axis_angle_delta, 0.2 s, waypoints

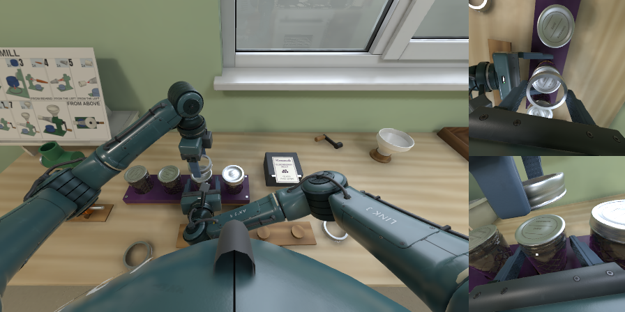R 459 106 60, 95 11 -30, 12 -99 0, 84. L 459 104 158, 0 0 -100, 100 -7 0, 71. Base. Head 0 47. Camera 109 0 563, 68 0 -73, 0 -100 0

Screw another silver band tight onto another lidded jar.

right position: 0.0 0.0 -0.1; rotation: 0.22 0.91 0.35 0.6; gripper: 4.1
left position: 0.0 0.0 -0.1; gripper: 6.1
base: 0.0 0.0 0.0
head: 0.1 0.0
